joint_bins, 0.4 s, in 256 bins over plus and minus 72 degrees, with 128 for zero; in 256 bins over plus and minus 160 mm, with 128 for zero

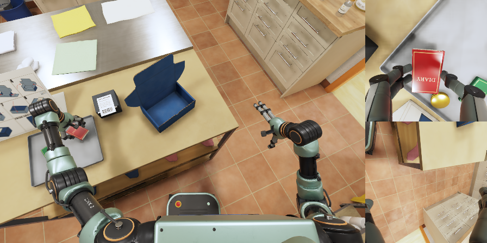R joints 9 30 132 36 -104 4, 483 -269 1036, 48 13 -87, 81 32 50, 126, tips 0 -102 125, 12 100 130, -12 102 129. L joints 35 48 54 38 -97 -50, 499 630 931, 1 0 -100, -91 41 -1, 53, tips 0 36 145, 12 -34 147, -12 -35 147. Torso joints 760. Base. Camera 169 111 1780, 41 -2 -91, -1 -100 2

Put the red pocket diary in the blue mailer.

128 127 128 128 128 128 255 128 128 128 128 128 128 128 128 128 128 130 131 129 125 129 78 128 128 128 128 128 128 128 128 128 128 128 128 128
